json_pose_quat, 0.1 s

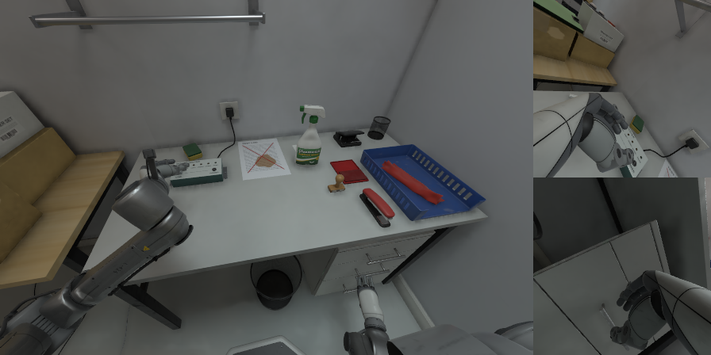R 329 -473 404, 52 -54 -66, 79 1 61, 37, tips 14 24 134, 25 77 135, 7 77 135, -12 78 131. L 627 154 927, 78 -51 -36, -46 -86 21, 34, tips 14 -25 134, 25 -75 135, 6 -76 135, -11 -77 131. Base. Head -11 43. Camera 134 -17 1296, 72 -15 -68, -20 -98 0
{"right": {"position": [0.329, -0.473, 0.404], "rotation": [0.409, 0.704, 0.579, 0.031], "gripper": 0.037, "thumb": [0.014, 0.024, 0.134], "index": [0.025, 0.077, 0.135], "middle": [0.007, 0.077, 0.135], "ring": [-0.012, 0.078, 0.131]}, "left": {"position": [0.627, 0.154, 0.927], "rotation": [0.221, 0.813, -0.144, 0.519], "gripper": 0.034, "thumb": [0.014, -0.025, 0.134], "index": [0.025, -0.075, 0.135], "middle": [0.006, -0.076, 0.135], "ring": [-0.011, -0.077, 0.131]}, "base": [0.000, 0.000, 0.000], "head": [-0.200, 0.749]}

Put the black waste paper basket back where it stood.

{"right": {"position": [0.308, -0.431, 0.402], "rotation": [0.361, 0.694, 0.619, 0.066], "gripper": 0.039, "thumb": [0.014, 0.023, 0.134], "index": [0.024, 0.078, 0.135], "middle": [0.007, 0.079, 0.135]}}
